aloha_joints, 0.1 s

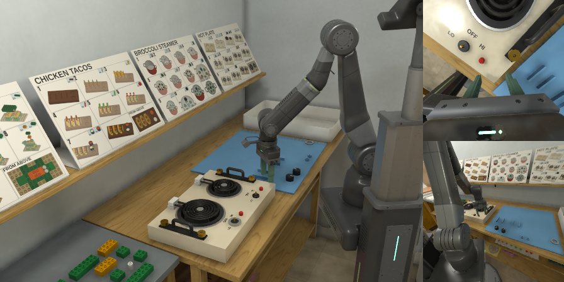R joints -85 25 112 0 43 -20, 151 341 103, 0 0 -100, 97 25 0, 55. Torso joints 454. Base. Camera -1191 588 830, 92 -3 -39, -4 -100 -3
[-1.490, 0.439, 1.953, 0.007, 0.748, -0.342, 0.50, 0.454, 0.000, 0.000, 0.000]

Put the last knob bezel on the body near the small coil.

[-1.320, 0.422, 1.989, -0.003, 0.729, -0.564, 0.50, 0.454, 0.000, 0.000, 0.000]
